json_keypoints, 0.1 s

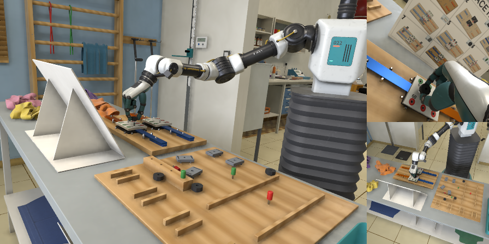R 457 -706 77, 0 0 -100, 87 -49 0, 10, tips 16 30 124, 16 65 125, 6 45 63, -10 42 56, -22 41 51. Base. Camera 1320 -193 315, -91 -33 -24, -36 93 7
{"arm": {"points": [457.0, -705.7, 197.2, 443.9, -698.5, 77.2, 470.0, -713.2, 77.2], "thumb": [15.5, 30.2, 124.1], "index": [15.6, 65.3, 125.2], "middle": [6.4, 44.9, 62.6], "ring": [-10.5, 42.4, 56.1], "little": [-21.7, 41.4, 51.1]}, "base": [0.0, 0.0, 0.000]}

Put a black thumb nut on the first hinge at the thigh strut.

{"arm": {"points": [456.1, -705.8, 192.9, 447.3, -700.8, 72.9, 464.6, -710.8, 72.9], "thumb": [16.1, 41.2, 120.9], "index": [17.3, 54.0, 122.1], "middle": [6.4, 45.0, 62.5], "ring": [-10.2, 42.3, 56.1], "little": [-21.1, 40.9, 51.2]}, "base": [0.0, 0.1, 0.000]}
